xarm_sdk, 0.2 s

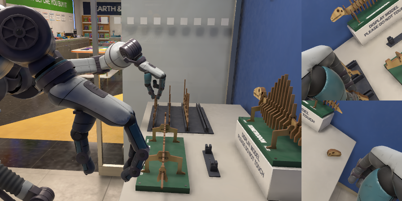R 652 -519 249, 0 -1 -100, 100 0 0, 50, tips 22 23 153, 30 93 155, 6 94 154. L 699 260 176, 6 0 -100, -100 8 -6, 0, tips 21 -47 153, 25 -68 155, 9 -55 79. Base. Camera 754 -917 489, -6 96 -28, 100 7 1
right.set_servo_cartesian([651.7, -518.6, 248.8, 180.0, 0.6, 90.1])
right.set_gripper_position(359)
right.move_thumb(21.5, 22.9, 152.9)
right.move_index(29.7, 93.4, 154.7)
right.move_middle(6.0, 93.6, 154.0)
left.set_servo_cartesian([699.1, 260.3, 176.1, -176.5, 0.0, -94.4])
left.set_gripper_position(0)
left.move_thumb(21.2, -46.9, 153.0)
left.move_index(24.5, -68.2, 154.9)
left.move_middle(8.8, -55.1, 79.5)
base.move(0.0, 0.0, 0.0)

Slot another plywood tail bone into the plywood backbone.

right.set_servo_cartesian([651.7, -518.8, 248.7, 180.0, 0.5, 90.1])
right.move_thumb(21.7, 22.7, 152.9)
right.move_index(29.6, 93.5, 154.7)
right.move_middle(6.0, 93.7, 154.0)
left.set_servo_cartesian([704.7, 207.1, 186.6, -176.5, -0.3, -103.0])
left.move_thumb(22.0, -54.7, 150.9)
left.move_index(25.5, -59.7, 152.5)
left.move_middle(8.8, -55.1, 79.3)
base.move(0.1, 0.0, 0.0)
